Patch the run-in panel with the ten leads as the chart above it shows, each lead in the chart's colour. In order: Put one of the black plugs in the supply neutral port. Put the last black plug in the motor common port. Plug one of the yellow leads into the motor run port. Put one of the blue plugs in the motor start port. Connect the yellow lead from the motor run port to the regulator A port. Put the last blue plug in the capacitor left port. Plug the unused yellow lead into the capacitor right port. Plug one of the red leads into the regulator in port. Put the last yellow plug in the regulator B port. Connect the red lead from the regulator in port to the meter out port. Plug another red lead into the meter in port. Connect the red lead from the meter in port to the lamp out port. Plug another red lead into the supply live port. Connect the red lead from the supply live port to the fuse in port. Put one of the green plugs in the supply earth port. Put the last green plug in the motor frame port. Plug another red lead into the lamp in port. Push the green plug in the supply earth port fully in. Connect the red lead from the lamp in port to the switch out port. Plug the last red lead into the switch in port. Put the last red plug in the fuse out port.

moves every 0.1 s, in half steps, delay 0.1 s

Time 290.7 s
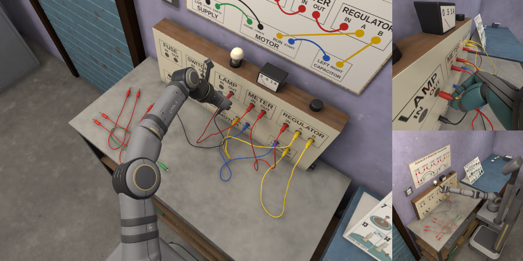C560 R522687387524577559573526437000t513529605i513547606m505536562e463645301

R504498502m500500498
R508498508t501508497i502489497m500500497
R515496513t501508497
R519498517m500500497
R519496519t501507498i501491497
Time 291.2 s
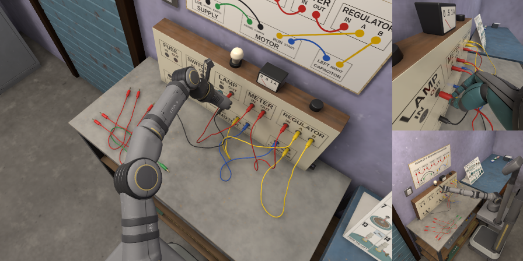C560 R522687388524577559573526437000t512531604i514546606m505537560e465646302

R517498519t502506498
R515500517
R513500511m500500501
Rt504506498i502489496
Rt507506499
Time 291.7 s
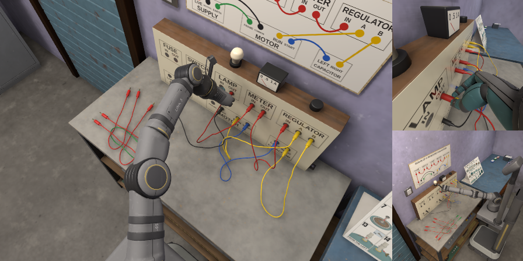C560 R525686390524577559573526437000t507532604i513547606m505537558e469648303

Ri502491497
hold
Rt509507498
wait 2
R498506498t504503500i500495499
R492508492t500500501i500499500
R492508490t500499500i500501500
R492502490t499498500i500501500
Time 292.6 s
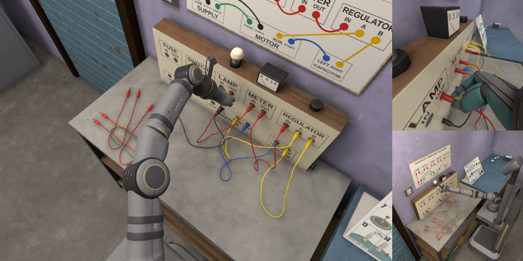C560 R524686390524577560573526437000t508531604i514547607m505537559e468647302

R491484482t499498499i500503499
R488466467500500500500t499497499i499504499
R485456431498496494500t502492500i499512498m500500501
R485468395495494488500t504491501i499512499m500500502
R486508371493490482500i499509500
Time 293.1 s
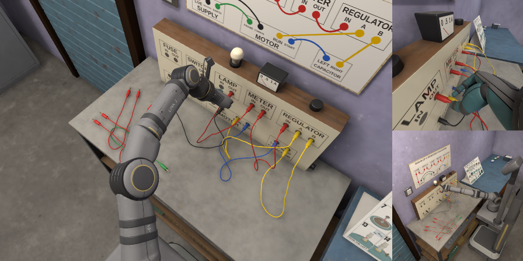C560 R522682385524577560574525437004t507527603i514550605m505537559e461641299

R492552364491488478500t503496501m500500502
R496586368491486476500t502498500m500500502
R500602374491486476500
R500610380491486476500t501500500i500499500
R503612388491488478500
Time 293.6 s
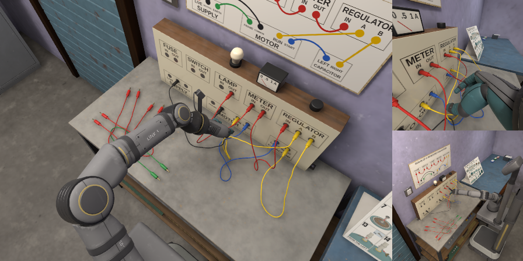C560 R520691360530575559582512444015t512520604i513559605m505536562e441631284

R502602410493492484500
R503584436496496490500
R504554464
R503528482
hold
